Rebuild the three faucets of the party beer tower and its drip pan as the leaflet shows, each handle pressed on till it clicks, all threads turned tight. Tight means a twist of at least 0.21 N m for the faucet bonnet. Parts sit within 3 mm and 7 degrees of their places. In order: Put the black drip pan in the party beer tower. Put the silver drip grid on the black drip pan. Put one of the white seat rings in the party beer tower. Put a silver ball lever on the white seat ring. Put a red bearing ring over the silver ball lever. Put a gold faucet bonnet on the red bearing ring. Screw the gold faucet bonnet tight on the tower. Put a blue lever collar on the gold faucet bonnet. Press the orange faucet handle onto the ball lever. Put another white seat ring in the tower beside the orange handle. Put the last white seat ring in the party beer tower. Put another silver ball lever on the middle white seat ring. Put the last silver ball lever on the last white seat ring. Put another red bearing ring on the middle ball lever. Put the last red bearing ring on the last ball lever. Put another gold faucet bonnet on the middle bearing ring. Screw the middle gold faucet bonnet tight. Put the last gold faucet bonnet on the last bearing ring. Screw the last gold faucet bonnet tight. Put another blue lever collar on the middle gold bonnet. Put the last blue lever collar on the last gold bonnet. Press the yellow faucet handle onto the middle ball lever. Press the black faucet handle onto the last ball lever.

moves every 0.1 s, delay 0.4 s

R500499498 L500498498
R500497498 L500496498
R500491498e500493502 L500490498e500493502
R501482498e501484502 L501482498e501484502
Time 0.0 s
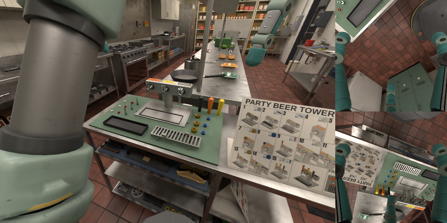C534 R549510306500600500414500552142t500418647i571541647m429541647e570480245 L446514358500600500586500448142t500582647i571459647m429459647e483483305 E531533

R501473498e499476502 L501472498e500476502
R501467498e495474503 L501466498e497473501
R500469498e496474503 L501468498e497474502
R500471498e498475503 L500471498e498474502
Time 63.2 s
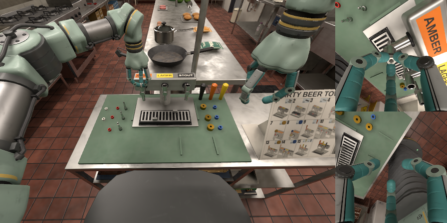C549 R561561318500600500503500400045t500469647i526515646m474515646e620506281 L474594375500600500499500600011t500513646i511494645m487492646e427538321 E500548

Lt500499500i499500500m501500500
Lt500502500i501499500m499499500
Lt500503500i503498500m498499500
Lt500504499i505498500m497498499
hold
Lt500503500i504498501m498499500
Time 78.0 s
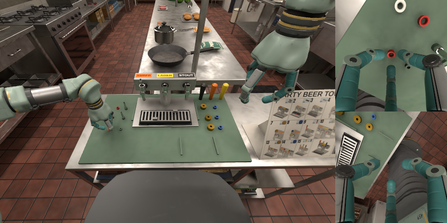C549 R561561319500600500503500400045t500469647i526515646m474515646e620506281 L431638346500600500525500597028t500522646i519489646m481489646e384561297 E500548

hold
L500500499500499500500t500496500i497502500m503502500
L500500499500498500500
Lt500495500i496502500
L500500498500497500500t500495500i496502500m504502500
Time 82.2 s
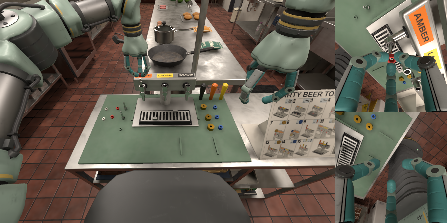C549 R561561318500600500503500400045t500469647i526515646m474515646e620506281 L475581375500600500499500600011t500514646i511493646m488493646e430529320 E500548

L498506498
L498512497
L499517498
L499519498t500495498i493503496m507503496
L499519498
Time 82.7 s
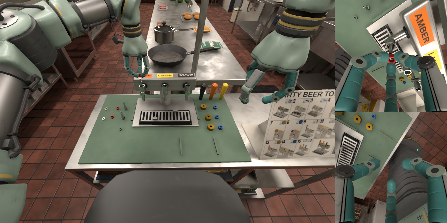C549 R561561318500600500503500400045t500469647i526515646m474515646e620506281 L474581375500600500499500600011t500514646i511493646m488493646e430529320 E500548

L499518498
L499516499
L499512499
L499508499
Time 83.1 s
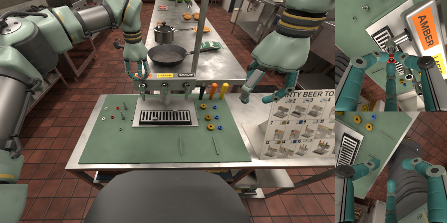C549 R561561318500600500503500400045t500469647i526515646m474515646e620506281 L474587375500600500499500600011t500514646i511493646m488493646e428533321 E500548

hold
hold
L499500498
hold
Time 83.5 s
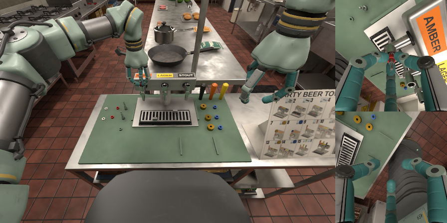C549 R561561318500600500503500400045t500469647i526515646m474515646e620506281 L474593375500600500499500600011t500514646i511493645m488493645e427537321 E500548

hold
Lt500496498i495503497m505502498
Lt500499499i498501499m502501499
Lt500501500i501500500m499500500
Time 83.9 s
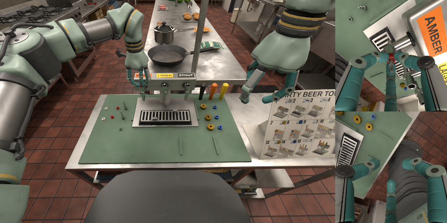C549 R561561318500600500503500400045t500469647i526515646m474515646e620506281 L474594375500600500499500600011t500514646i511493645m489493645e427537321 E500548

Lt500502500i502499500m498499500
Lt500503500i503498500m497498500
Lt500503500i503498500m497498501
Lm497498501
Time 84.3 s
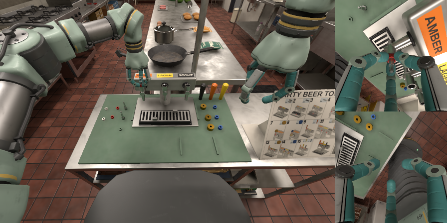C549 R561561318500600500503500400045t500469647i526515646m474515646e620506281 L474594375500600500499500600012t500515646i511493645m489493645e427537321 E500548

Lm496498501
Lm496497501
Lt500501500i501499500m498498501
Li501499501m499500501
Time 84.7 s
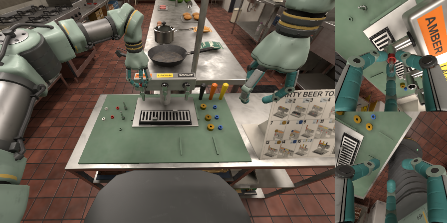C549 R561561318500600500503500400045t500469647i526515646m474515646e620506281 L474594375500600500499500600017t500518647i514492645m487492644e427537321 E500548

Lt500501500i502499501m499500501
Lt500501500
hold
L500497499t500502500i502499500m498499500
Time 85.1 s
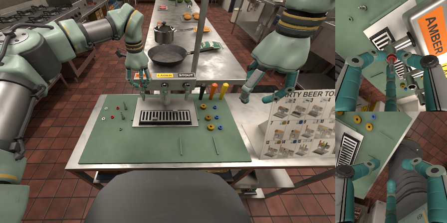C549 R561561318500600500503500400045t500469647i526515646m474515646e620506281 L474594374500600500499500600023t500520647i516490646m483490646e427537321 E500548

L500489499
L499478497
L496461492
L492450483
L484451468
L476460454
L471470444
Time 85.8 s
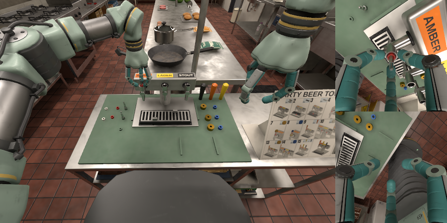C549 R561561318500600500503500400045t500469647i526515646m474515646e620506281 L474591374500600500499500600027t500522647i518489646m481489646e428535321 E500548

L469475440499499500500
L469478438499495500500
L470480438499491500500
L470481437499488500500
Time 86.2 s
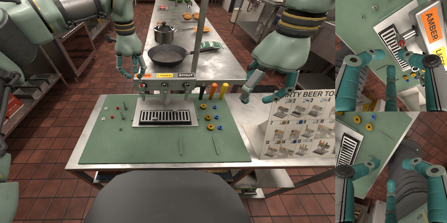C549 R561561318500600500503500400045t500469647i526515646m474515646e620506281 L470576366500600501499499600028t500522647i519489646m481489646e420525316 E500548

L470482438499488500500
L472484440499491500500
L474487445e468503472
L480491457499498500500
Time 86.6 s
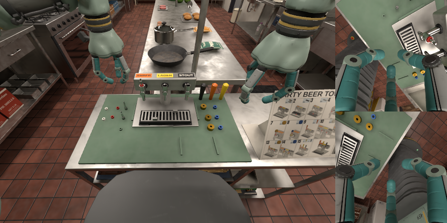C549 R561561318500600500503500400045t500469647i526515646m474515646e620506281 L460568346500600501494499600028t500522647i519489646m481489646e403521306 E500548

L486494470
L493497484
hold
hold
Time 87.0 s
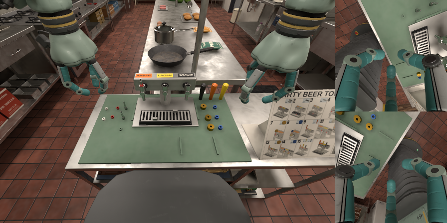C549 R561561319500600500503500400045t500469647i526515646m474515646e620506281 L450563326500600501483499599028t500522647i519489646m481489646e389521294 E500548

hold
hold
hold
hold
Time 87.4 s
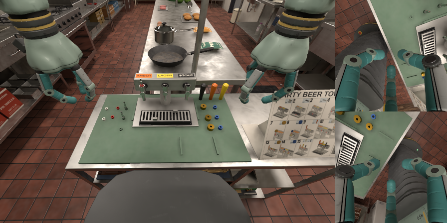C549 R561561319500600500503500400045t500469647i526515646m474515646e620506281 L446562318500600500483500598028t500522647i519489646m481489646e385522290 E500548

L501499499
L502498499
hold
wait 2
B500500501
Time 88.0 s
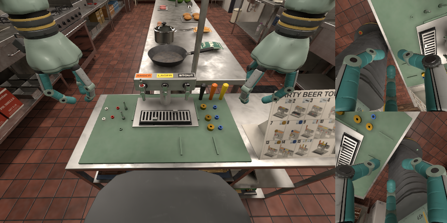C549 R561561319500600500503500400045t500469647i526515646m474515646e620506281 L446561318500600500483500598028t500522647i519489646m481489646e385522290 E500548

B500500509
B500500525
B500500543
B500500557
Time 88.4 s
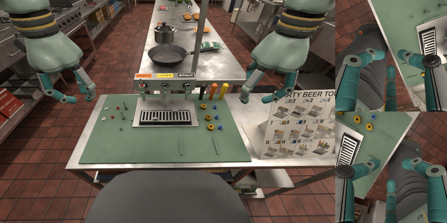C549 R561561319500600500503500400045t500469647i526515646m474515646e620506281 L447561318500600500483500598028t500522647i519489646m481489646e385521290 E500548

B500500566
B500500569
B500500567
B500500560
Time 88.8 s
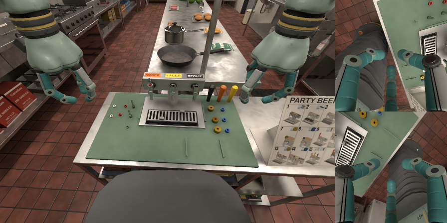C549 R561561319500600500503500400045t500469647i526515646m474515646e621506279 L447561318500600500483500598028t500522647i519489646m481489646e386521293 E500548

B500500548
B500500531
B500500514
hold
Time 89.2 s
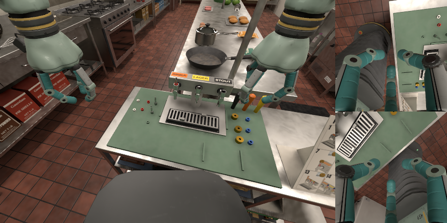C549 R561561319500600500503500400045t500469647i526515646m474515646e622506279 L447561318500600500483500598028t500522647i519489646m481489646e387521293 E500548

hold
R506507499 B500500500
R511518500
R521534502500499500500
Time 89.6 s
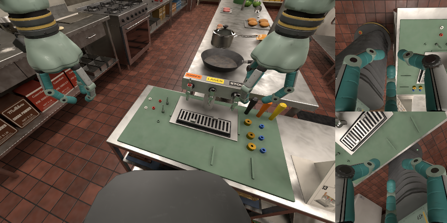C549 R561561319500600500503500400045t500469647i526515646m474515646e621506281 L447561318500600500483500598028t500522647i519489646m481489646e386521290 E500548

R529547503500497500500
R536556504500487500500
R538559503500477500500
R537559503500469500500
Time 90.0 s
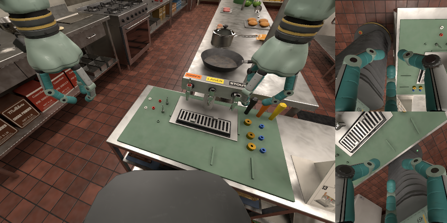C549 R563565319500600500503500400045t500469647i526515646m474515646e622507281 L447561318500600500483500598028t500522647i519489646m481489646e386521291 E500548

R536559503500466500500
R535559503501465500500
R536559504501464500500
R535559504501464500500e515538490
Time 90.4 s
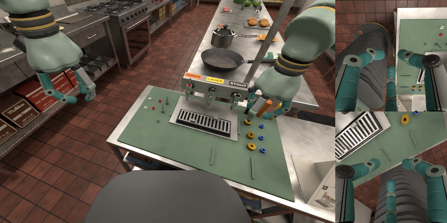C549 R575584321500600499520499402045t500469647i526515646m474515646e630519279 L447561318500600500483500598028t500522647i519489646m481489646e385521290 E500548

R534559503500465500500e513540492
R529558502500472500500e509535495
R524553502501480500500
R515542501501489500500
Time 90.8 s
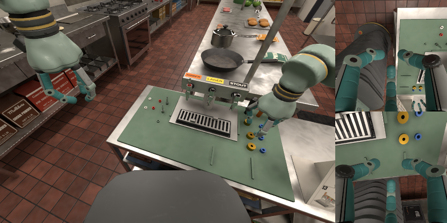C549 R587605322500600500558500418045t500469647i526515646m474515646e637532275 L447561318500600500483500598028t500522647i519489646m481489646e385521291 E500548

R507529500e501518502
R502514499e500513502
R500505499
hold
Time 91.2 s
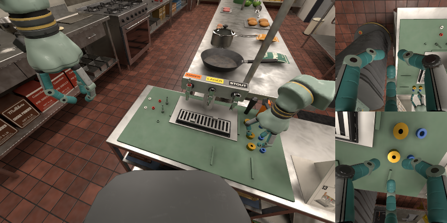C549 R597625323500600499581500441045t500469647i526515646m474515646e640543273 L447561318500600500483500598028t500522647i519489646m481489646e385521290 E500548

hold
R499498499
R499499499
R499502498
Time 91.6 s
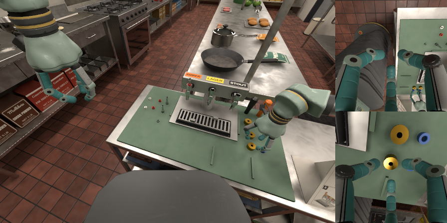C549 R598630323500600500582500443045t500469647i526515646m474515646e641548273 L447561318500600500483500598028t500522647i519489646m481489646e385521290 E500548

R499507497
R499513497
R499518497
R499519498
R499517499
R499512499
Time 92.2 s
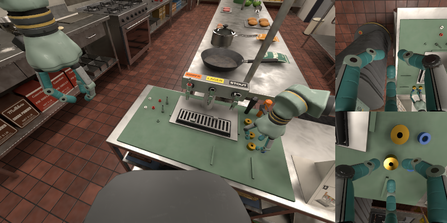C549 R598631323500600500582500443045t500469647i526515646m474515646e641548273 L447561318500600500483500598028t500522647i519489646m481489646e385521290 E500548

R499508499
hold
R500501499
hold
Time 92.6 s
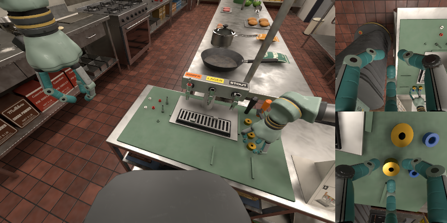C549 R598638323500600500582500443045t500469647i526515646m474515646e641551274 L447561318500600500483500598028t500522647i519489646m481489646e385521290 E500548

hold
hold
R499498499500499500500t500506500i496498500m504498500
R499498499500498500500
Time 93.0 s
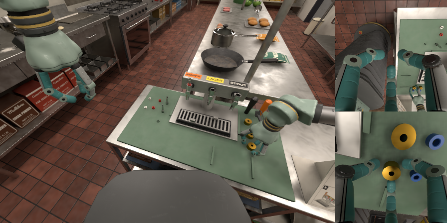C549 R598640323500600500582500443045t500469647i526515646m474515646e640552275 L447561318500600500483500598028t500522647i519489646m481489646e385521290 E500548

R499498499500497500500t500506500m504498500
R500499499500497500500t500506500i496498500m504498500
R500499499500497500500i496498500m504498500
R500499499501497500500i496498500m504498500
R499498499501497500500t500502499i498499499m502498499
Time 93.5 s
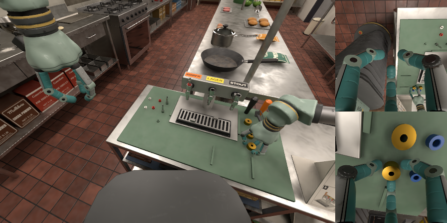C549 R598640323500600500583500444037t500474647i523514646m477514646e640552275 L447561318500600500483500598028t500522647i519489646m481489646e385521290 E500548

R500497499t500506497i495497497m506496497
R500489499500498500500t500507497i494496497m508495496
R498479500i493496497
R489464505500500500500t500507497i492495497m509495496
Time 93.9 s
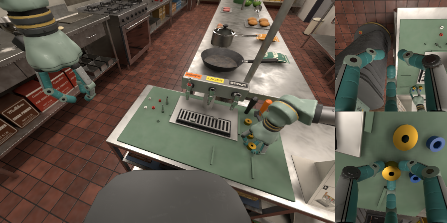C549 R598640323500600500585500447030t500478647i520512647m479512647e640552275 L447561318500600500483500598028t500522647i519489646m481489646e385521290 E500548

R479453511
R469448517500501499500
R463448520t500508497i491495496m510494496e479471532
R460450523t500509497i489494495m511493495
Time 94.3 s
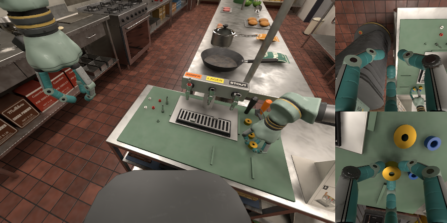C549 R598636323500600500586500449028t500479646i520512646m480512646e641551274 L447561318500600500483500598028t500522647i519489646m481489646e385521290 E500548

R459451524500501500500t500510496i488493494m513492494
R458453525i487493494
R458454525500499500500i488493495
R457455527500487500500
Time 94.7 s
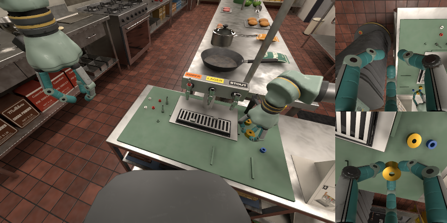C549 R588620329500600500585500448028t500480646i519511646m480512646e637544280 L447561318500600500483500598028t500522647i519489646m481489646e385521290 E500548

R457457528500473500500i489493495
R456458529500458500500
R456459530500449500500t500509496i489494495m512493495
R456460531500445501500
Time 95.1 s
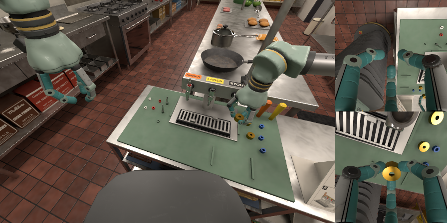C549 R574604338500600500585500448027t500480646i519511646m480512646e627534291 L447561318500600500483500598028t500522647i519489646m481489646e385521290 E500548

R456462532500443501500m511493495
R456464534500443500500t500508497i490494496
R455467536501443500500
R455471539501443500500
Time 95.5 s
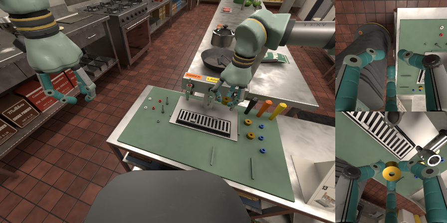C549 R559590348501600500600499494027t500480646i519511646m480512646e613525301 L447561318500600500483500598028t500522647i519489646m481489646e385521290 E500548

R456477540500444500500
R461491539500451500500m511494496
R468505535501461500500t500508497i491495496
R480514523501476501500m510495496
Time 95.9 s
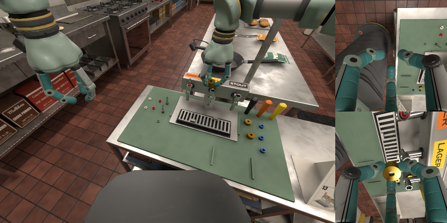C549 R543579361500600500582500557028t500480646i519511646m480511646e595517309 L447561318500600500483500598028t500522647i519489646m481489646e385521290 E500548

R492516511t500507497
R499511502i492496497m509495496
Rt500506498
Rm508495496
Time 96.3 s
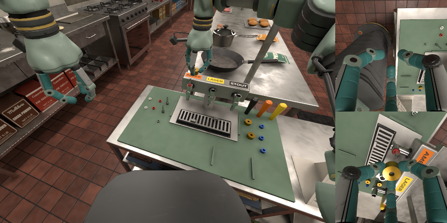C549 R530576374500600499540500592028t500480646i519511646m480512646e574517316 L447561318500600500483500598028t500522647i519489646m481489646e386521290 E500548

R501499498i493496497
hold
Rt500506498m508496497
Rm507496497
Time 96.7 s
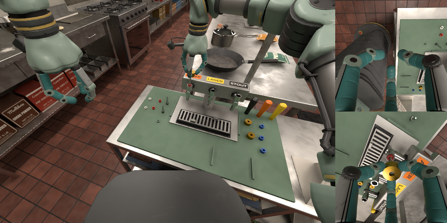C549 R529580376500600500534500594028t500480646i519511646m480512646e571520318 L447561318500600500483500598028t500522647i519489646m481489646e386521290 E500548

R503499498
R504499497t500505498i494497497
hold
hold
hold
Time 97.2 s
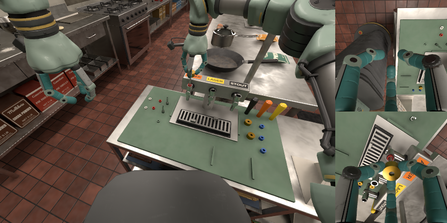C549 R529580376500600500534500594028t500479647i520511646m480512646e571520318 L447561318500600500483500598028t500522647i519489646m481489646e386521290 E500548

R501501498i493497498
R500505498t500506497i493496497
R500510497
R500514497m508496497
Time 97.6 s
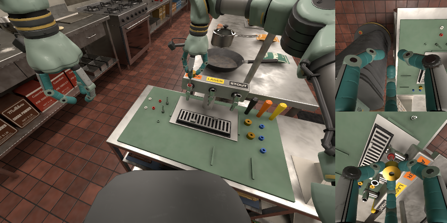C549 R529580376500600500534500594028t500479647i520511646m480512646e572520318 L447561318500600500483500598028t500522647i519489646m481489646e386521290 E500548

R501516497t500506498i492496497m509495496
R501517498t500508497i490495496m511494495
R502517498t500505498i493496497m508495497
R501517498
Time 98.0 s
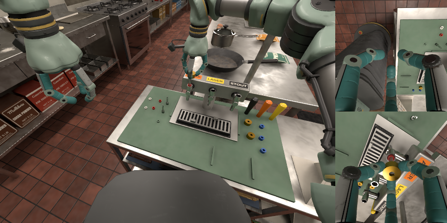C549 R529582375500600500534500594028t500480646i520512646m480512646e572521318 L447561318500600500483500598028t500522647i519489646m481489646e386521290 E500548

R501515498i493497497
R501513499m507496497
R501509499
R501506498
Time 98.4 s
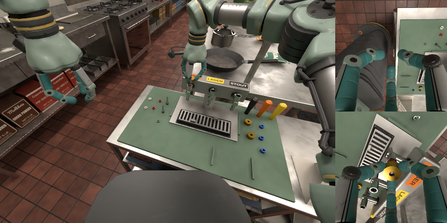C549 R529588375500600500534500594028t500480646i520511646m481512646e573524319 L447561318500600500483500598028t500522647i519489646m481489646e386521290 E500548

R501502498
Rt500506498
Ri492496497m508495497
Rm508496497
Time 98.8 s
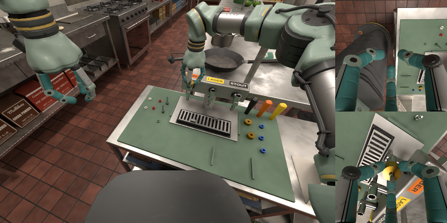C549 R529594375500600500534500594028t500479646i519512646m480512646e574527320 L447561318500600500483500598028t500522647i519489646m481489646e386521290 E500548

Rt500507498
R501500499500504500500t500508497i490495496m510495496
R502500499500523500500i489495495m511494495
R502500499500545500500i490495496m510494496
R502500499500562500500t500507497i490496496m509494496
R502500499500569500500m508494496
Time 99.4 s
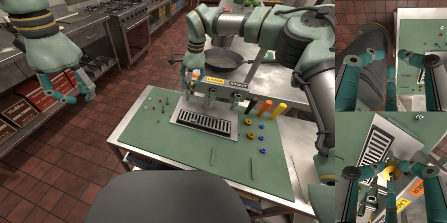C549 R529594375500600500534500594028t500479647i520511646m481512646e574528320 L447561318500600500483500598028t500522647i519489646m481489646e386521290 E500548

R502500499500571500500i490497496
R502500498501571500500
R502500498501571500500
R502500498500571500500
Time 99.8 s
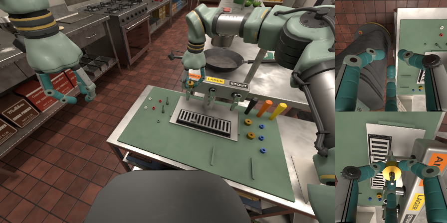C549 R529594375500600500576500565028t500479647i520511646m481512646e574528321 L447561318500600500483500598028t500522647i519489646m481489646e386521290 E500548

R502500498500571500500t500509497i489497496m509494496
R502500498500571500500t500509496
R502500498500570500500i488497496
R502500498500570500500
